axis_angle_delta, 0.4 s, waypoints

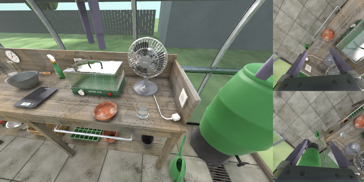R 349 5 449, 0 0 -100, 0 100 0, 80. L 247 382 440, 0 0 -100, 0 100 0, 80. Camera 153 67 501, 48 61 -63, 79 -62 0

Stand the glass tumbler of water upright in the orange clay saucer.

right position: 0.0 0.0 -10.0
left position: 0.0 0.0 -10.0
